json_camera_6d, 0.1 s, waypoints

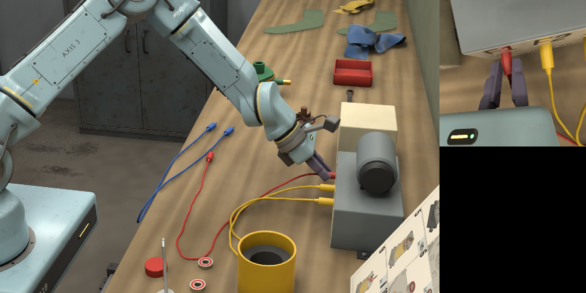R 211 54 1261, 67 71 21, -21 46 -86, 15. Base. Camera 1551, 0 -88 -47
{"arm": {"position": [0.211, 0.054, 1.261], "rotation": [0.710, -0.538, -0.455, -0.206, 0.458, -0.864], "gripper": 0.015}, "base": [0.000, 0.000, 0.000]}

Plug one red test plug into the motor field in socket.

{"arm": {"position": [0.211, 0.054, 1.263], "rotation": [0.709, -0.540, -0.454, -0.202, 0.461, -0.864], "gripper": 0.026}, "base": [0.000, 0.000, 0.000]}
